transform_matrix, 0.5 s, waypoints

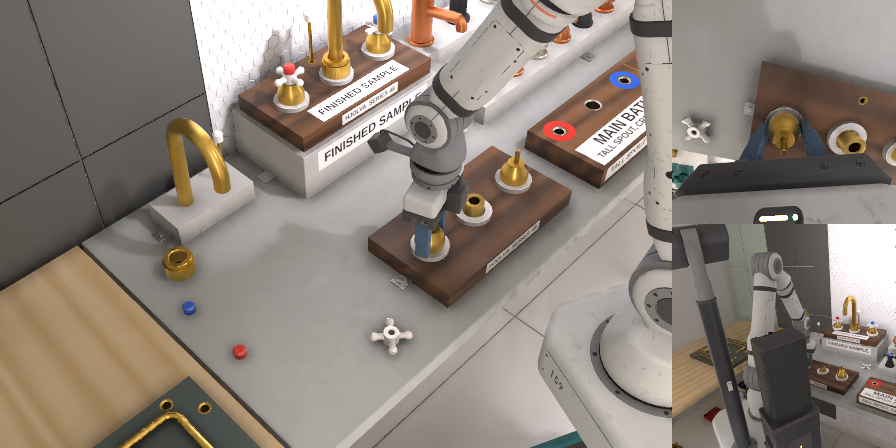R 242 -294 54, 0 0 -100, -73 -68 0, 45. Base. Camera 620 414 894, -22 -67 -71, -94 34 -3
matrix: 0.682 -0.731 -0.003 0.242 -0.731 -0.682 0.004 -0.294 -0.005 -0.001 -1.000 0.054; gripper: 0.045
base: 0.000 0.000 0.000

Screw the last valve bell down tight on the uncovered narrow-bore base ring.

matrix: 0.919 -0.394 -0.004 0.243 -0.394 -0.919 0.002 -0.294 -0.005 -0.001 -1.000 0.055; gripper: 0.052
